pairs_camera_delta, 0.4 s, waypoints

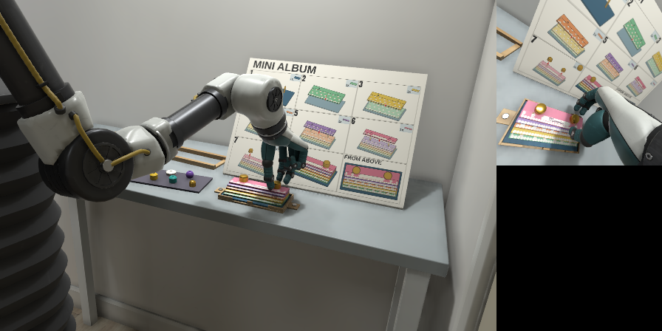R 62 31 881, -4 94 35, 60 -26 76, 32, tips 15 23 124, 24 71 125, 6 70 125, -10 40 66, -21 40 59. Base. Camera 390, 4 -93 -36

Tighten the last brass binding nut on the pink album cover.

position x=+1 y=-1 z=+1 rotation rx=+2.5 ry=-48.5 rz=-18.1 grip=-1 thumb thumb_x=+0 thumb_y=+0 thumb_z=+0 index index_x=+0 index_y=+0 index_z=+0 middle middle_x=+0 middle_y=+0 middle_z=+0 ring ring_x=+0 ring_y=-1 ring_z=+0 little little_x=+0 little_y=-1 little_z=+1 | base forward=+0 left=+0 turn_left=+0.0
